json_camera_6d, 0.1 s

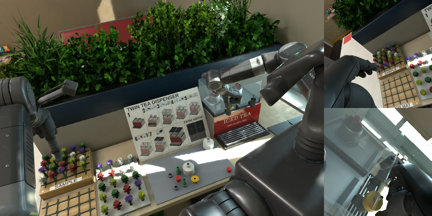R 345 -10 1097, 15 80 57, 90 -36 26, 13, tips -3 27 125, 34 66 126, 6 45 70, -10 42 62, -22 41 56. L -280 92 563, 13 81 57, 51 44 -74, 96, tips 15 12 123, 21 -106 124, 4 -106 125, -13 -107 122, -28 -104 102. Base. Camera 1670, -13 -82 -56
{"right": {"position": [0.345, -0.010, 1.097], "rotation": [-0.414, -0.477, 0.776, 0.898, -0.356, 0.260], "gripper": 0.013, "thumb": [-0.003, 0.027, 0.125], "index": [0.034, 0.066, 0.126], "middle": [0.006, 0.045, 0.070], "ring": [-0.010, 0.042, 0.062], "little": [-0.022, 0.041, 0.056]}, "left": {"position": [-0.280, 0.092, 0.563], "rotation": [0.852, -0.383, 0.357, 0.507, 0.435, -0.744], "gripper": 0.096, "thumb": [0.015, 0.012, 0.123], "index": [0.021, -0.106, 0.124], "middle": [0.004, -0.106, 0.125], "ring": [-0.013, -0.107, 0.122], "little": [-0.028, -0.104, 0.102]}, "base": [0.000, 0.000, 0.000]}

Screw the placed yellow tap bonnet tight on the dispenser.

{"right": {"position": [0.344, -0.011, 1.097], "rotation": [-0.416, -0.476, 0.775, 0.897, -0.356, 0.263], "gripper": 0.000, "thumb": [0.008, 0.044, 0.123], "index": [0.026, 0.049, 0.121], "middle": [0.006, 0.045, 0.069], "ring": [-0.010, 0.042, 0.061], "little": [-0.021, 0.041, 0.056]}, "left": {"position": [-0.279, 0.092, 0.563], "rotation": [0.852, -0.382, 0.358, 0.507, 0.436, -0.743], "gripper": 0.096, "thumb": [0.015, 0.012, 0.123], "index": [0.021, -0.106, 0.124], "middle": [0.004, -0.106, 0.125], "ring": [-0.013, -0.107, 0.122], "little": [-0.028, -0.104, 0.102]}, "base": [0.000, 0.000, 0.000]}
